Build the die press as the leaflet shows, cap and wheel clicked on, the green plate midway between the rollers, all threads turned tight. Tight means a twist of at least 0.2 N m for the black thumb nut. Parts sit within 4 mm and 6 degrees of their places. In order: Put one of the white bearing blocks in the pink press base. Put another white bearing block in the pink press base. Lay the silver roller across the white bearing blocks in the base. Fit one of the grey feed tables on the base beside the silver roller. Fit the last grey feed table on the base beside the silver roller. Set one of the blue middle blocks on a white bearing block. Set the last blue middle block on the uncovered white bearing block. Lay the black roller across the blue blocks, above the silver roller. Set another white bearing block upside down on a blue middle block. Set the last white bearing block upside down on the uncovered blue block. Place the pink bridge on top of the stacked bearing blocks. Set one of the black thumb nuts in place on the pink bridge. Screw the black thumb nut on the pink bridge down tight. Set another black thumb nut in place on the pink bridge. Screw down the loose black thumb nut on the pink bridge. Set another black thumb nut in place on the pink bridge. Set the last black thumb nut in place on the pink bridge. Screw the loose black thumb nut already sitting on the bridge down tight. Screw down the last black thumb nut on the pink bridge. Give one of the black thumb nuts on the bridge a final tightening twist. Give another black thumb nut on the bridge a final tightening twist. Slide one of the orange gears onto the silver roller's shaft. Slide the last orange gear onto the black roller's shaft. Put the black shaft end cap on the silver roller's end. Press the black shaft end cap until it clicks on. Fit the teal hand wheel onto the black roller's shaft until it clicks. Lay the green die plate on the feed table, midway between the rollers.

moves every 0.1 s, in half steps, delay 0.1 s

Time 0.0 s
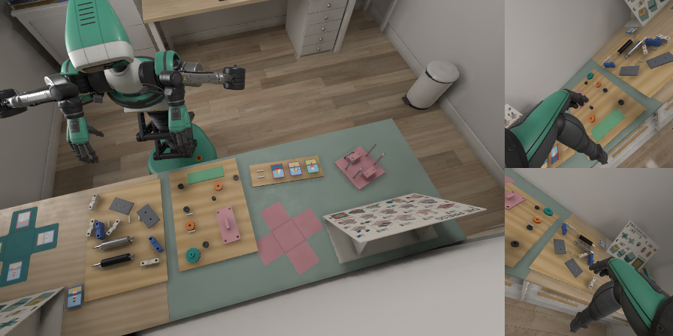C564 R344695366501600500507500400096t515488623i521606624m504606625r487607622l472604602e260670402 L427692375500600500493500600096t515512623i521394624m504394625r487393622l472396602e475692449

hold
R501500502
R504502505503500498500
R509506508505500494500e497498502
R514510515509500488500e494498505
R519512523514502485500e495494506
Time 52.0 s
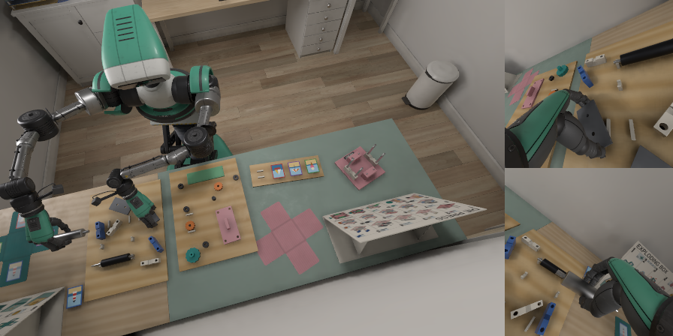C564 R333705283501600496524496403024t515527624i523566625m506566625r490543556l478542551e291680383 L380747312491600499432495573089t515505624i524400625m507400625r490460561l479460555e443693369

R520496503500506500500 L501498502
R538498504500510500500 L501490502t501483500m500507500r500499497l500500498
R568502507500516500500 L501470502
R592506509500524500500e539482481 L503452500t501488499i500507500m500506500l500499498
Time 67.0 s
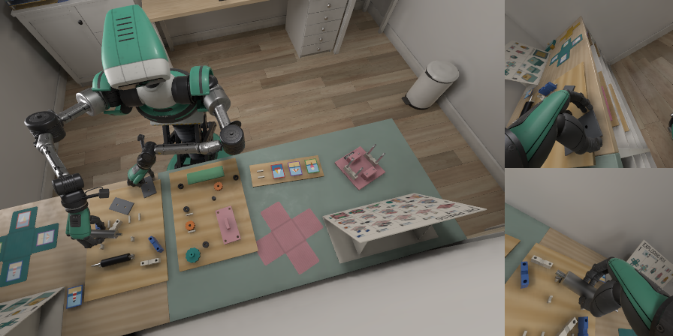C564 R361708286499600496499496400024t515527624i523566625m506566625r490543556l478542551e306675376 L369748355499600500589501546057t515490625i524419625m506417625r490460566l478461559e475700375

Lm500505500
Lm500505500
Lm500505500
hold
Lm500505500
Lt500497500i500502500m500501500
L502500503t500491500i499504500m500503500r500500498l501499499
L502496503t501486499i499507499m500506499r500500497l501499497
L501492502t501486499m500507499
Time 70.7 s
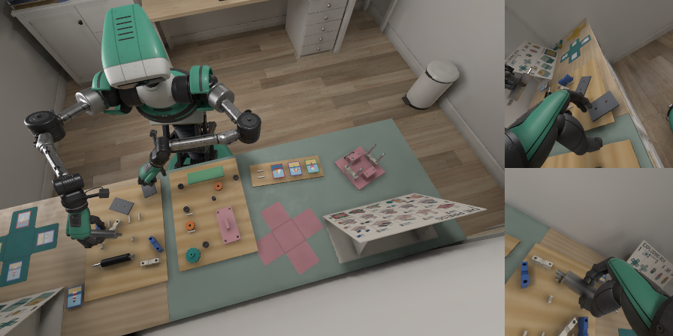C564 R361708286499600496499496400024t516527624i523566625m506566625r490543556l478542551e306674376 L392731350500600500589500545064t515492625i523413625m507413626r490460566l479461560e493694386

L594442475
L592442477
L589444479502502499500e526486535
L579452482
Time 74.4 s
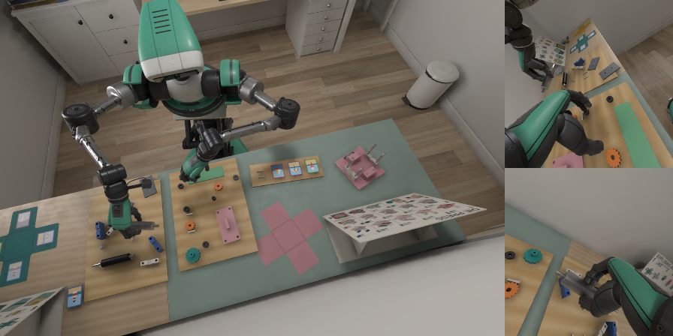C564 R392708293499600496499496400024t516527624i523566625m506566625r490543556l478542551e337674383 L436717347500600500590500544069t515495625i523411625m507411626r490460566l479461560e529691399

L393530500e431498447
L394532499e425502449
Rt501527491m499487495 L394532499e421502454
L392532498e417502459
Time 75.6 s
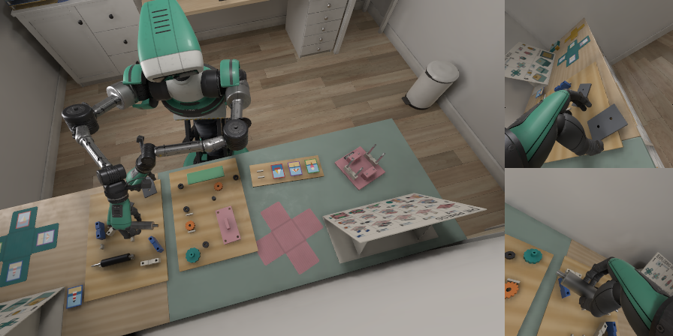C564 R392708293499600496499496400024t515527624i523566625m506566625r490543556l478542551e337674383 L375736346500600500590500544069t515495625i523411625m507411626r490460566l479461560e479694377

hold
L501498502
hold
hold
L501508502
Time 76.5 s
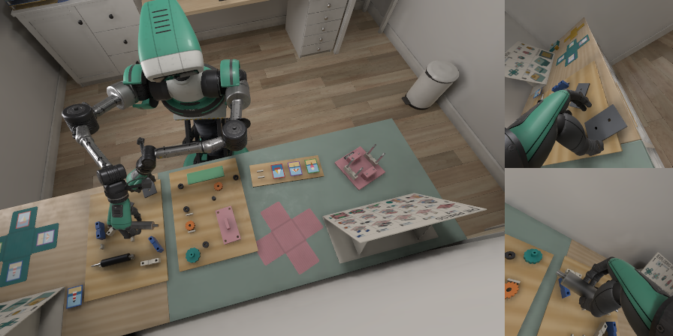C564 R392708293499600496499496400024t515527624i523566625m506566625r490543556l478542551e337674383 L375740345500600500590500544069t515495625i523411625m507411626r490460566l479461560e478695377

L501530502499500498500
L500518503
L500510503
hold
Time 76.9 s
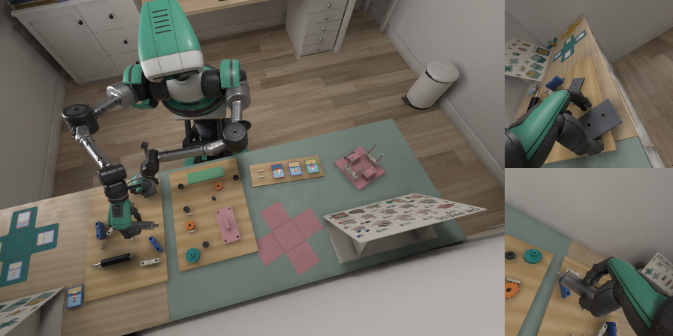C564 R392708293499600496499496400024t515527624i523566625m506566625r490543556l478542551e337674383 L375747345501600500590500544069t515495625i523411625m507411626r490460566l479461560e478698377

L501500502
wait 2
L500502500
L500504500
L501504502
Lm499499500
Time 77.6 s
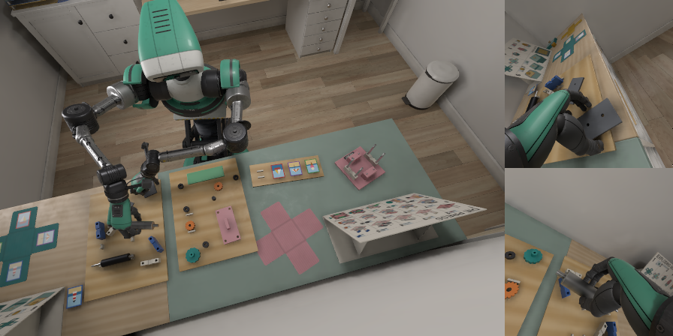C564 R392708293499600496499496400024t515527624i523566625m506566625r490543556l478542551e337674383 L375748345500600499590500544069t515495625i523411625m507412625r490460566l479461560e478699377

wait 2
L501500502t500495500i500505500m500505500
L501498502501498502500
Li500505500
Lt500496500i500505500m500505500
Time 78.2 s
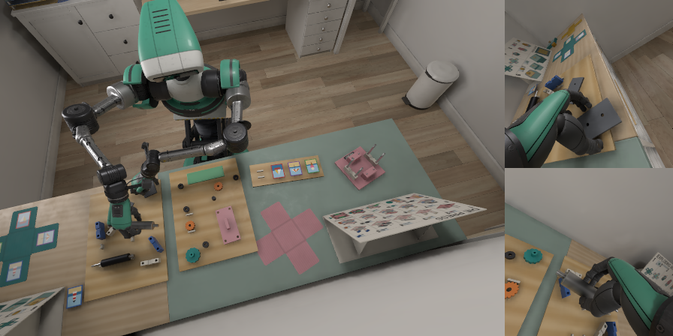C564 R392708293499600496499496400024t515527624i523566625m506566625r490543556l478542551e337674383 L375748345500600499590500544065t515494625i523413625m506413625r490460566l479461560e479699377

L498498501t500496500
L498498501500502500500t500496500
L498498504500506500500t500501500i501500500m500500501
L498498507500512500500t500488499i500506499m500505499r500499499l500500499
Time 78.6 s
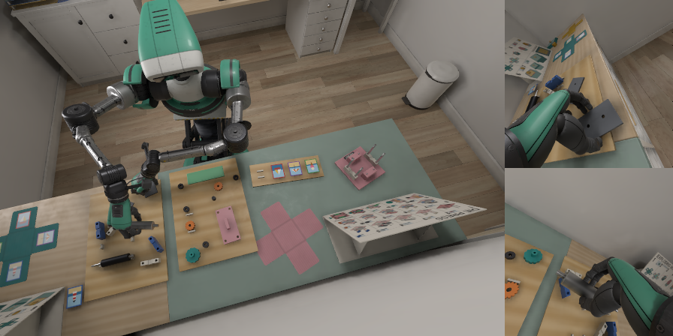C564 R392708293499600496499496400024t515527624i523566625m506566625r490543556l478542551e337674383 L375748345500600500590500544056t515490624i523419625m506419625r490460566l479461560e479699377

L497498510500520500500t501476497i499512499m500511498r500500497l501500497e497502500
L497498512500526500500t502470494i499515498m500514496e497504500
L497500512500524500500t502479497i499511499m500511498r500500497l501499497
L497504510500516500500t501490498i500505499m500507499
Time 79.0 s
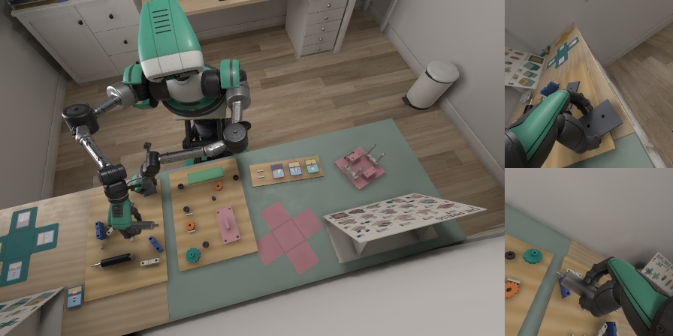C564 R392708293499600496499496400024t515527624i523566625m506566625r490543556l478542551e337674383 L374747347500600500595500532042t515481624i523425625m506423624r490460564l479461557e478700377

L499504506500508500500t501499500i500499500m500502500r500500501l500500501
Rt503527490 Lt501504500i500496500m500499500
Lt501505500i500495500m500497500
Lt501506500i500494500m500496500
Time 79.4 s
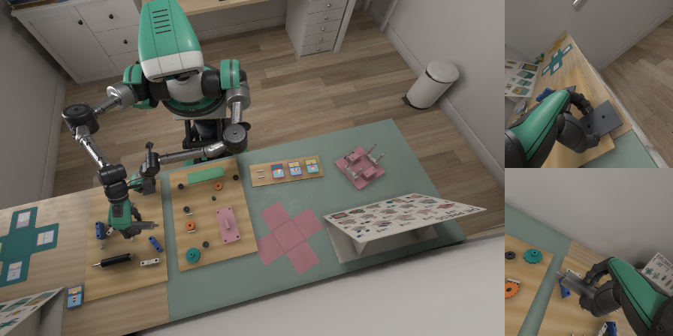C564 R392708293499600496499496400024t515527624i523566625m506566625r490543556l478542551e337674383 L374747348499600500597501524042t514481624i523425625m506423625r491460563l479461557e478701377

Lt501507500i500495500m500496500
Lt501510501i500494500m500494500
Lt501514501i500492501m500492501r500500501l500500501
Lt501514501r500500502l500500502
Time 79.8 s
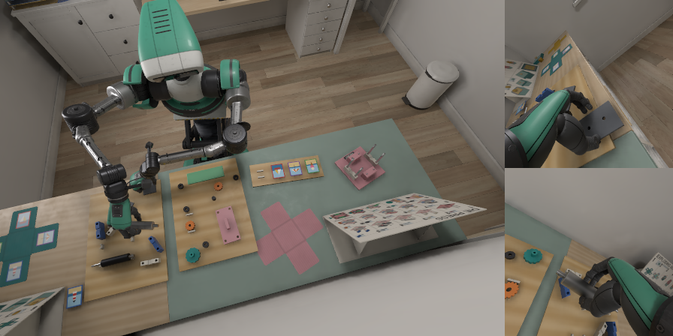C564 R392708293499600496499496400024t515527624i523566625m506566625r490543556l478542551e337674383 L374747348500600500597500524053t514486624i523418625m507418625r491460564l479461558e478701377

Lt501512499
Lt501508499
L503504500500500500500
hold
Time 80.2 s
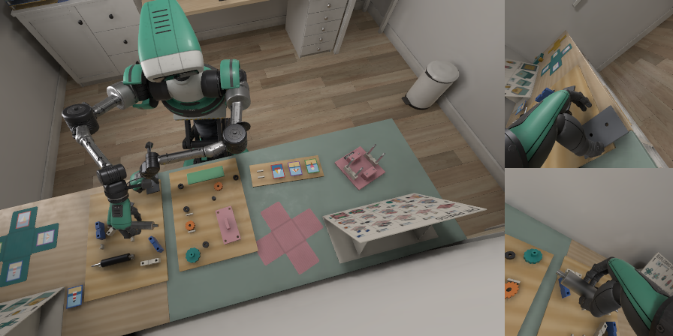C564 R392708293499600496499496400024t515527624i523566625m506566625r490543556l478542551e337674383 L374747348500600500597500524072t515499624i523411626m507412626r491460566l479461559e478701377

L501500502t500501501
L501496502t500499501
L499490508t500498501
L497484517t500497500
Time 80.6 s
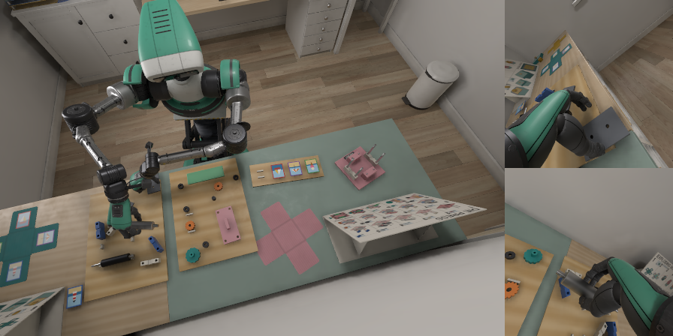C564 R392708293499600496499496400024t515527624i523566625m506566625r490543556l478542551e337674383 L374747348500600500597500524074t515500624i523411626m507412626r491460566l479461559e478701377

L492482533t500496500
L491484544
L491490542
L493494530t499499500
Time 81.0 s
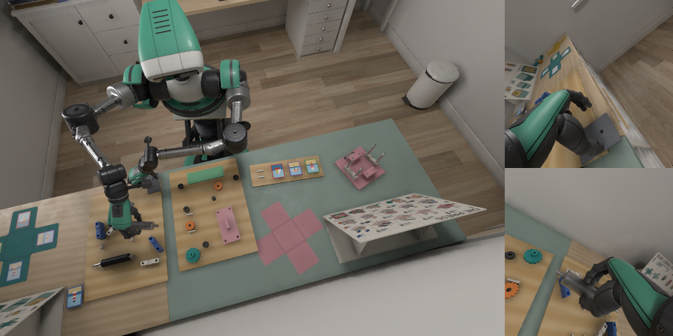C564 R392708293499600496499496400024t515527624i523566625m506566625r490543556l478542551e337674383 L373744354500600500597500524070t516497625i523411626m507412626r491460566l479461559e478699377

L496498518
hold
Lt500499500
hold
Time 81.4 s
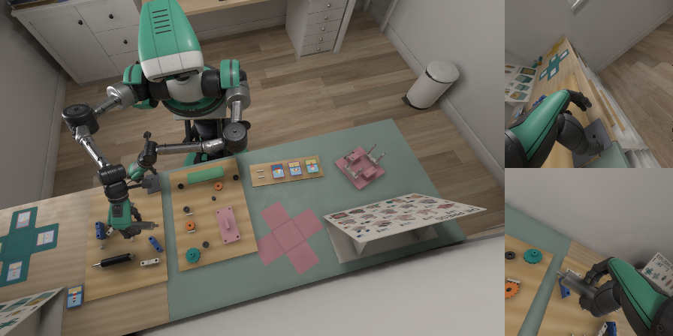C564 R392708293499600496499496400024t515527624i523566625m506566625r490543556l478542551e337674383 L372743358500600500597500524069t515496625i523411626m507412626r491460566l479461559e478698377

hold
L517508503500496500500e516494501
L531518505500490500500
L528522504
L514522505500496500500t500498500i500502500m500503500
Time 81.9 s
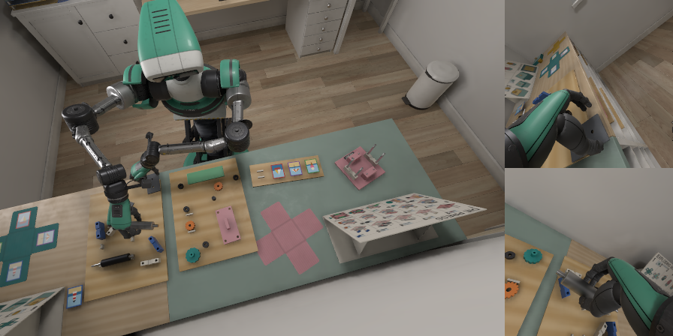C564 R392708293499600496499496400024t515527624i523566625m506566625r490543556l478542551e337674383 L374745358500600500597500526069t515495625i523411626m507412626r491460566l479461559e481698377

L505516504t500496500i500504500m500505500
hold
L501500502t500496500i500504500m500505500
Lt500496500i500504500m500505500
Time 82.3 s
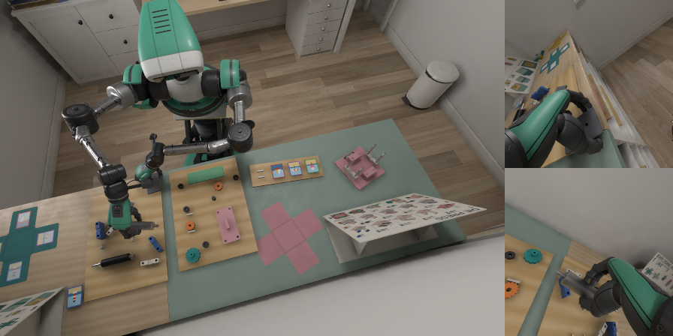C564 R392708293499600496499496400024t515527624i523566625m506566625r490543556l478542551e337674383 L377749359500600500596500529062t515492625i523415626m507416626r491460566l479461559e483699377

Lt500496500i500504500m500505500
Lt500496500i500504500m500502500
Lt500501500i500504500m500500499
Li500505500
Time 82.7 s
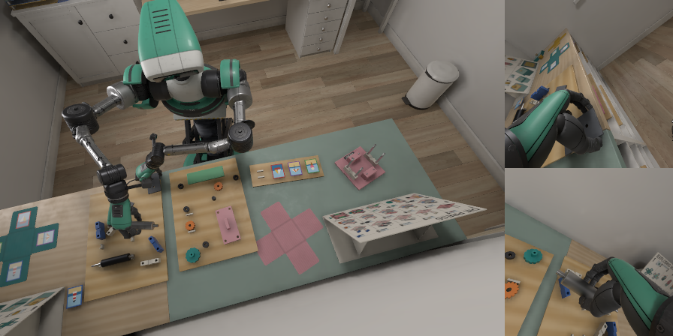C564 R392708293499600496499496400024t515527624i523566625m506566625r490543556l478542551e337674383 L377749359500600500596500529056t515490625i523419626m506419626r491460566l479461559e483699377

Lt500495499i500502499m500504499
Lt501487499i500503499m500506499r500500498l500500498
Lt501482498i500504499m500508499r500500497l501500497
Lt501485499i499506500
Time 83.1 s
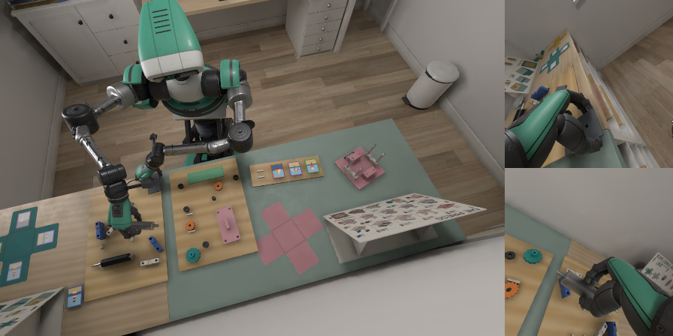C564 R392708293499600496499496400024t515527624i523566625m506566625r490543556l478542551e337674383 L377749359500600500596500529054t515490624i524420625m507420625r491460566l479461559e483699377

R504494502 Lt501485499i499508500m499509499r500500497l501499497
R516496501500504500500 L498492501r500500497
R527498500502508499500 L501484502l500500498
R523498501 L501466502t500484498i500507499m500508498r499500497l500500498
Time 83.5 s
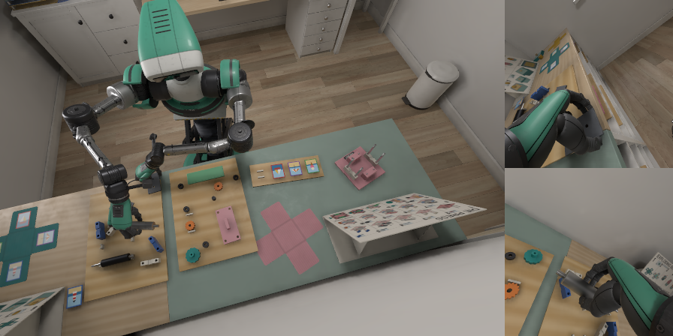C564 R394708293499600496498496400024t515527624i523566625m506566625r490543556l478542551e338674383 L377748359500600500596500529053t515489624i523421626m506421625r491460562l479460555e483699377

L506452501500498500500
L516444498500492500500r500499497l500499498
L534444492500484500500
L558452487500476500500e550468510
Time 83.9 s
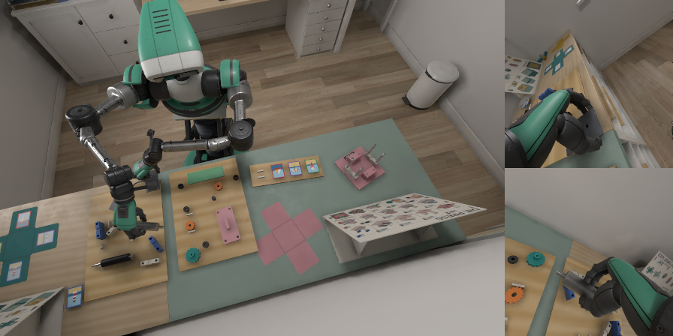C564 R396709293500600497495497400024t515527624i523566625m506566625r490543556l478542551e340674382 L378740358500600500595500531053t515489624i524421625m506421625r490460559l479460553e485695377

L574462482500470500500r499499499l500499499e564468515
L585470480500464500500e570474520
L586472479500462500500
L586470479500464500500r500499499l500499499
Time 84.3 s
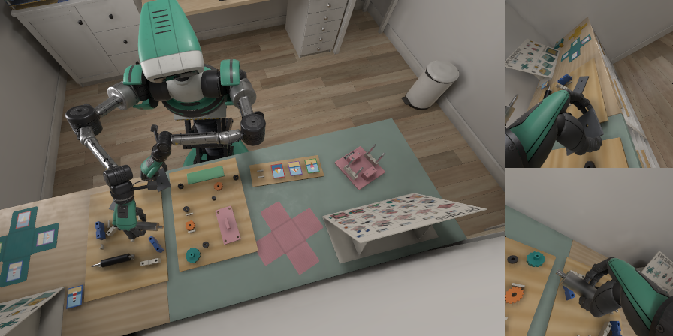C564 R397709293500600497495497400024t515527624i523566625m506566625r490543556l478542551e340674382 L393731355499600500586501551053t515489624i524421625m506421625r490459557l478459552e497689380

L587470480502464499500
L587470480502462499500
L587470480499462498500e552482534
L586470479499464498500e549478536
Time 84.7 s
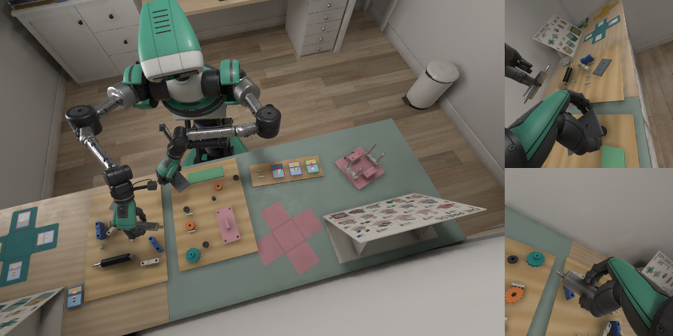C564 R396709293500600497495497400024t515527624i523566625m506566625r490543556l478542551e340674382 L412725350499600500568501573053t515489624i524421625m506421625r490458556l478458551e511687387

L586470479502464499500
L586470481502464499500
L587470480499462498500
L586470479499462498500
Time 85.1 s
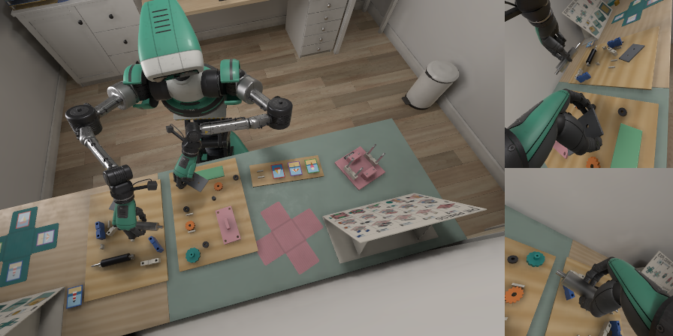C564 R396709293500600497495497400024t515527624i523566625m506566625r490543556l478542551e340674382 L430719345499600500546500589053t515489624i524421625m506421625r490458556l478458551e522684395

L585470480500464500500
L581472482500466500500e528492531
L575474484502468499500e523488528
L558480487500476497500
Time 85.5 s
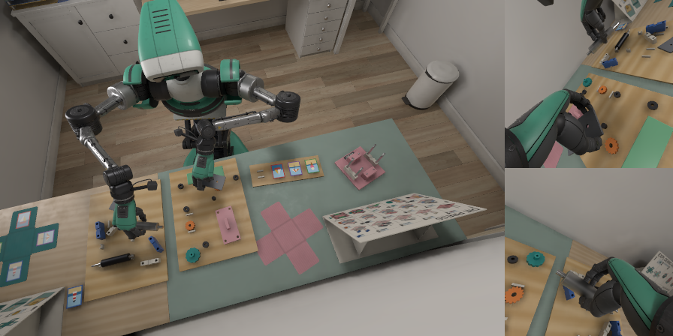C564 R396709293500600497495497400024t515527624i523566625m506566625r490543556l478542551e340674382 L449713340499600499520501598053t515489624i524421625m506421625r490458556l478458551e529683402

Rt502526491m500486494 L537486493499484498500
L518492497500492500500
hold
hold
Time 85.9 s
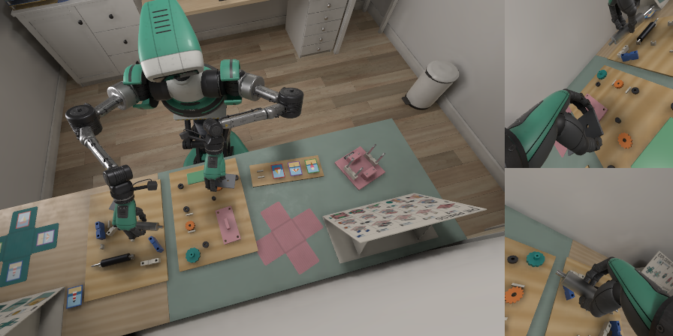C564 R396709293500600497495497400024t515527624i523566625m506566625r490543556l478542551e340674382 L458710338499600500507500600053t515489624i524421625m506421625r490458556l478458551e532682405

L500498503499500498500
L500498503
hold
hold
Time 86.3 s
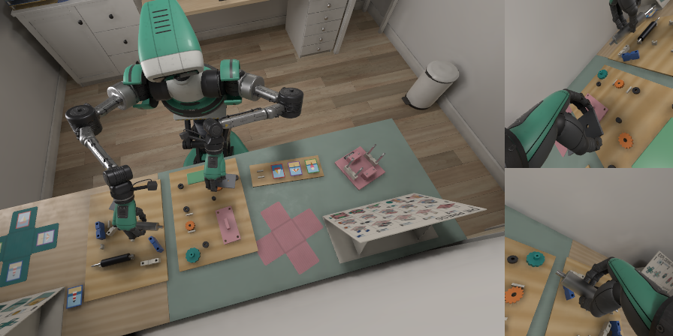C564 R396709293500600497495497400024t515527624i523566625m506566625r490543556l478542551e340674382 L458710338499600499506501600053t515489624i524421625m506421625r490458556l478458551e532682405

B500502503
B500509510
B500519520
B499529530
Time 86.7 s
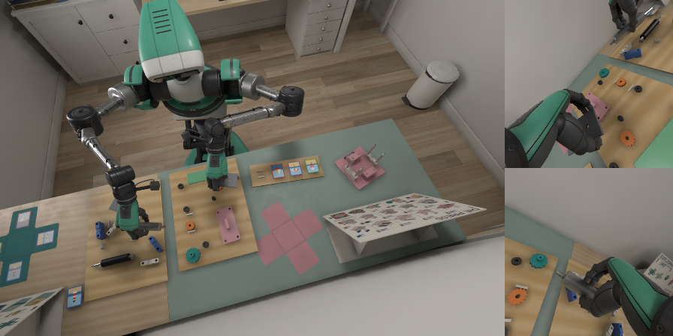C564 R401709293500600497497497400024t515527624i523566625m506566625r490543556l478542551e343674381 L461710339500600499504501600053t515489624i524421625m506421625r490458556l478458551e534682406

B499538540
B499546549
B498552556
B497557561
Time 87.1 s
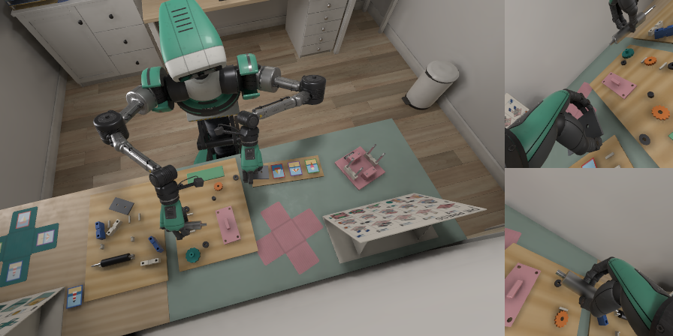C564 R442709293501600497510497401024t515527624i523566625m506566625r490543556l478542551e369674374 L496710347500600499491501600053t515489624i524421625m506421625r490458556l478458551e555682421

B497560565
B496562567
B496562568
B497560566
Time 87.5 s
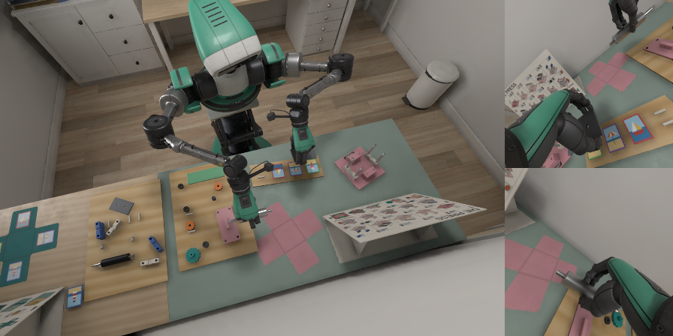C564 R502709304501600497530497404024t515527624i523566625m506566625r490543556l478542551e413674369 L544710367500600499472500596053t515489624i524421625m506421625r490458556l478458551e587682451

B497557562
B497553557
B498547551
B499539543
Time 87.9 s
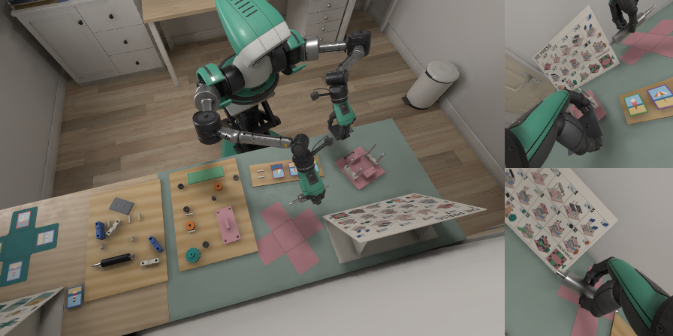C564 R554709325501600497546497411024t515527624i523566625m506566625r490543556l478542551e456674372 L584710394500600499455501589053t515489624i524421625m506421625r490458556l478458551e612682485

B500530533
B500521523
B500511512
hold
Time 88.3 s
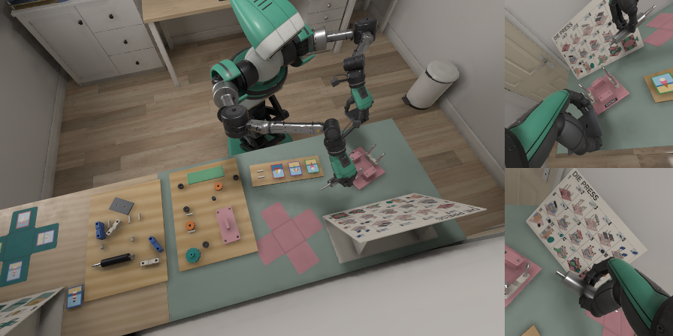C564 R579709338501600497554497416024t515527624i524566625m506566625r490543556l478542551e480674377 L602710411500600499447501585053t515489624i524421625m506421625r490458556l478458551e622682506

hold
hold
hold
Lt501484498i498507499m500509497r500499499
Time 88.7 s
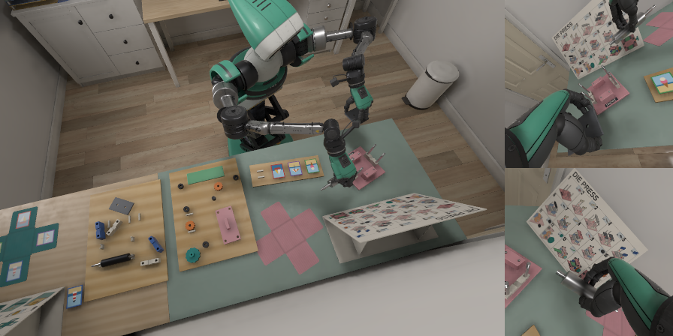C564 R577709338502600498554497416024t515527624i524566625m506566625r490543556l478542551e481674378 L601710410500600499447501585053t515489624i524421625m506421625r490458556l478458551e623682507

hold
hold
hold
R498494501
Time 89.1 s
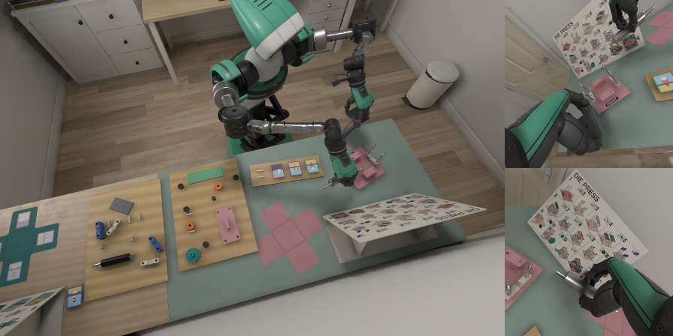C564 R578709338501600497554497416024t515527624i524566625m506566625r490543556l478542551e481674378 L602710410500600499447501585053t515489624i522421625m506421625r490457556l478458551e623682508

hold
R506496508 L500506503
R515496516 L498520501
R533498528 L498540501
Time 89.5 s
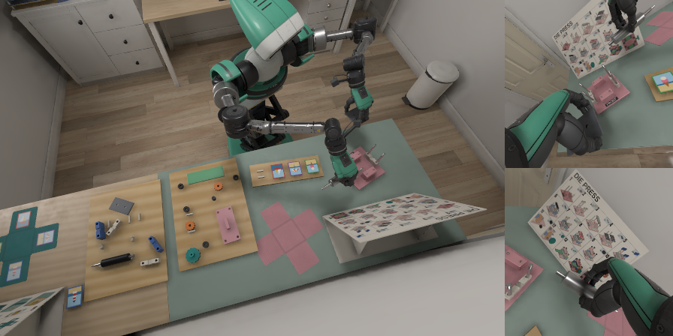C564 R579709339502600498554497416024t515527624i524566625m506566625r490543556l478542551e481674378 L602711410500600499447501585053t515489624i522421625m506421625r490457556l478458551e623682508

R552502544 L500564503
R568506554 L500578503
R575506561e568494532 L500582503
R578504564 L498570504
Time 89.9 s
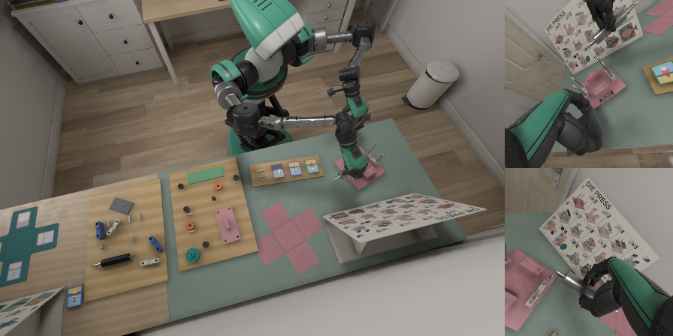C564 R589711347501600498554497416024t515527624i524566625m506566625r490543556l478542551e490674381 L601723410500600499447500585053t515489624i522421625m506421625r490457556l478458551e624687509

R578504564 L498552504500498500500e501512502
R575508561 L498530501
R570512558499498498500
R557524547
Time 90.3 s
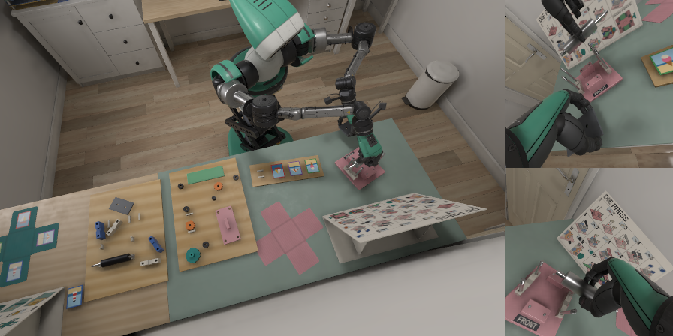C564 R608714361501600498554498416024t515527624i524566625m506566625r490543556l478542551e507675390 L601736410500600499446500584053t515489624i522421625m506421625r490457556l478458551e625690509

R539538533 Lt500484499i500506500
R519556519e518542501
R506566508e503552488
R498568501e496542485
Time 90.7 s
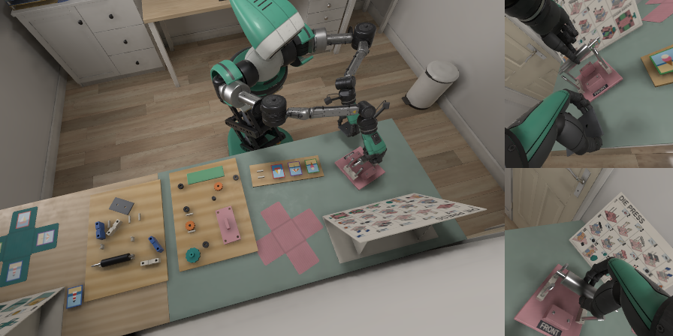C564 R616725368501600498555497416024t515527624i524566625m506566625r490543556l478542551e515682395 L601736411500600499446500584053t515489624i523421626m506421625r490457556l478458551e625691509

R498556501 L498498501
R498542504
R498522501
R497508500
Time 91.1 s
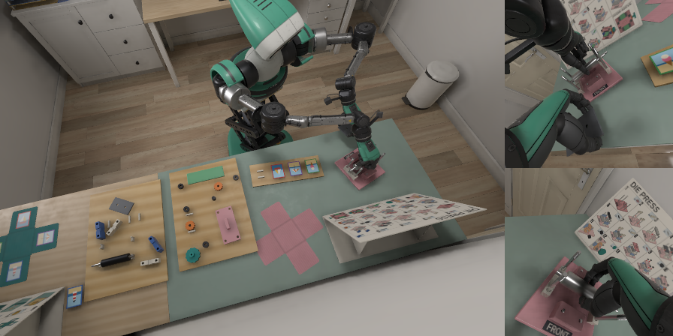C564 R616737368502600497555497416024t515527624i524566625m506566625r490543556l478542551e515689393 L601736410500600499446500584053t515489625i523421626m506421625r490457556l478458551e625690509

hold
hold
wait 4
R498496501
R498500501500502497500
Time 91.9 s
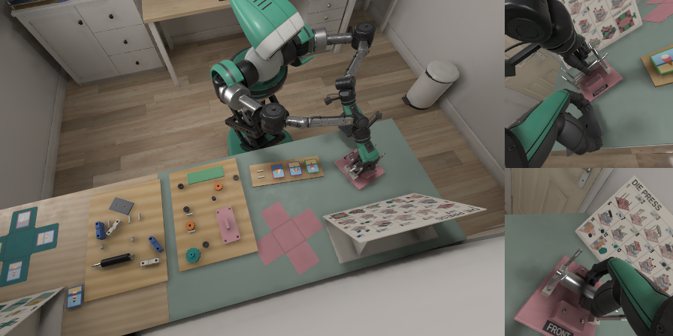C564 R616738367502600497555497416024t515527624i524566625m506566625r490543556l478542551e515690393 L601736410500600499446500584053t515489625i523421626m506421625r490457556l478458551e625690509

R500502503
R498500501
R498500501
R498502501
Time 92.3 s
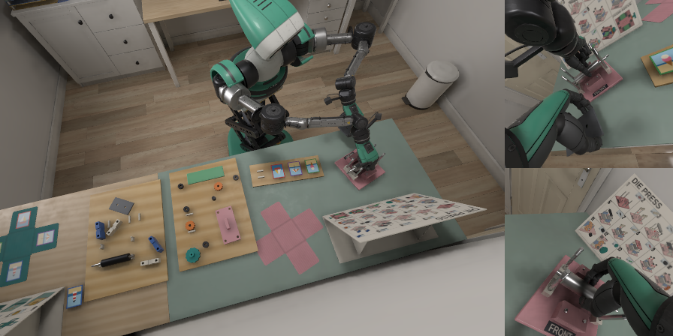C564 R616739368503600498554497416024t515527624i524566625m506566625r490543556l478542551e515691392 L601736410500600499446500584053t515489625i523421626m506421625r490457556l478458551e625690509

R498502501
R498500501
R498500501 Lt499484498i500506499m500508498
hold
